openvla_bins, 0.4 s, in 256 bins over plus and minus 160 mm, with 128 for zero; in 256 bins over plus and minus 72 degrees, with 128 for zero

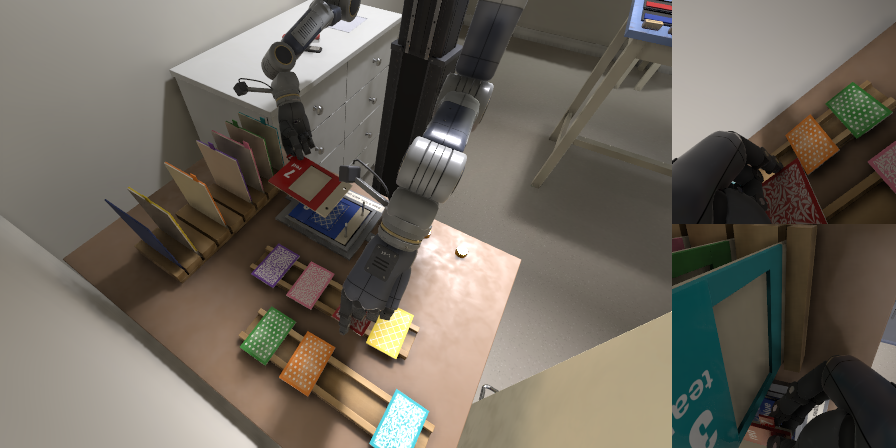R -84 -152 738, 35 79 -50, -6 56 83, 0, tips 14 39 124, 24 53 125, 7 54 125, -10 43 56, -22 42 51. L 40 126 508, -1 61 79, 56 -66 51, 58, tips 15 3 125, 15 -96 127, 6 -43 69, -10 -41 61, -22 -40 55. Base. Camera 571, 1 -61 -79

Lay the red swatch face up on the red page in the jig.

139 136 118 128 133 127 0 128 128 128 128 128 128 128 128 128 128 128 128 128 128 128 128 128 128 128 128 128 113 128 128 128 128 128 128 128 128 128 128 128 128 128 128 128 128 128 128
